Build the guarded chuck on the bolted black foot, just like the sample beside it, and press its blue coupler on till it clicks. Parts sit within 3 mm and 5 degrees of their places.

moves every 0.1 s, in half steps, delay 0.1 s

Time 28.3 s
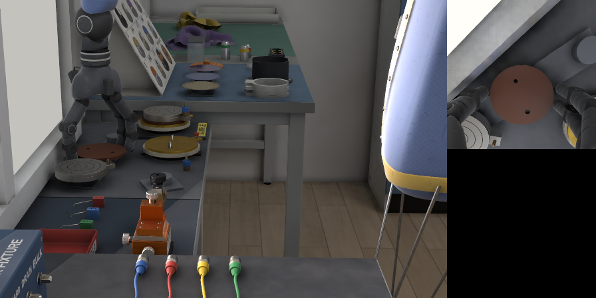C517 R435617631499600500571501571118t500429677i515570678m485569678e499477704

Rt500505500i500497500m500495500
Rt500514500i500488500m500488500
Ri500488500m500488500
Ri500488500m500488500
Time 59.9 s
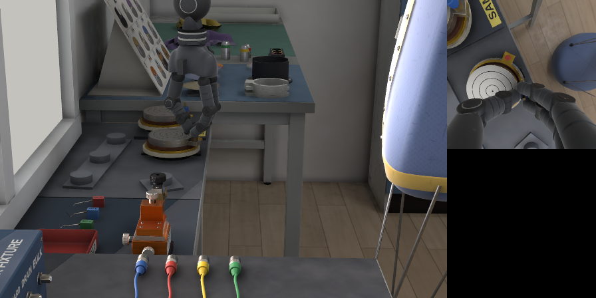C517 R484607641500600500587500451000t500487675i515501676m485513677e520477733

Rt500497500i500504500m500503500
Rt500496500i500505501m500504500
Ri500505501
Rt500499500i500506502m500503500
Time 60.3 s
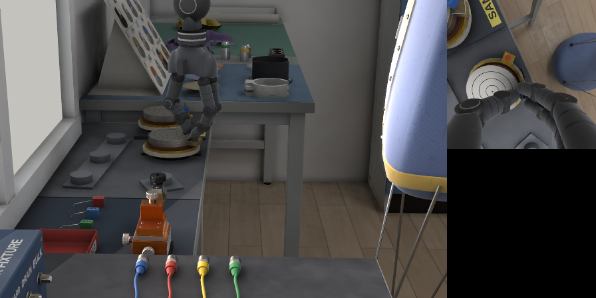C517 R484607641500600500587500451004t500484675i515503675m485517677e520478733

Rt500501500i500505501m500501500
R503492496m500498500
R503480496
R502462498t500498501i500512501m500499500
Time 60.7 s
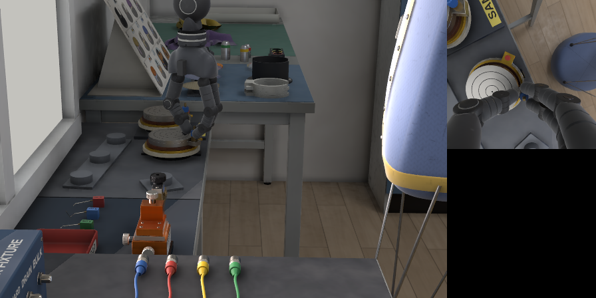C517 R485607641500600500587500451006t500484675i515508676m485518677e521477733

R502440498t500497501i500512501m500501500
R509426493t500494501i500511501m500505500e530458505
R525420486t500495501m500504501e532450501
R538424480t500493501i500505501m500506501e530454501
